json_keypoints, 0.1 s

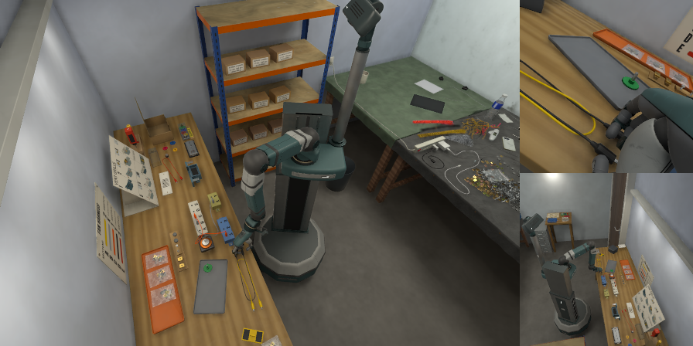R 424 -270 15, 24 14 -96, 50 -87 0, 14, tips 17 26 106, 17 67 107, 7 44 74. Base. Camera 1029 -130 1311, -66 -6 -75, -9 100 0
{"arm": {"points": [395.7, -286.5, 130.2, 415.6, -255.3, 14.8, 432.6, -284.9, 14.7], "thumb": [16.9, 26.3, 106.1], "index": [17.5, 67.2, 107.5], "middle": [6.5, 43.7, 73.9]}, "base": [0.0, 0.0, 0.000]}

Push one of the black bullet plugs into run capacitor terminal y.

{"arm": {"points": [398.5, -284.1, 117.2, 418.0, -252.8, 1.7, 435.3, -282.5, 1.8], "thumb": [17.7, 26.0, 105.9], "index": [17.5, 67.2, 107.4], "middle": [6.5, 43.9, 73.6]}}
